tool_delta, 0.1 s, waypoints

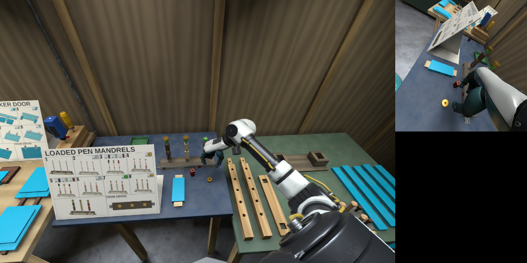R 56 622 488, -5 99 -10, -97 -3 22, 23, tips 16 20 124, 15 73 125, 6 44 74, -10 40 65, -21 39 59. Base. Head -33 41. Camera 1557, 0 66 75, 100 0 0

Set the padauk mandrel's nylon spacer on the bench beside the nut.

R499503452495507536492t500507499i501493499m500500499r500501500l501500500 B500500500 E501500
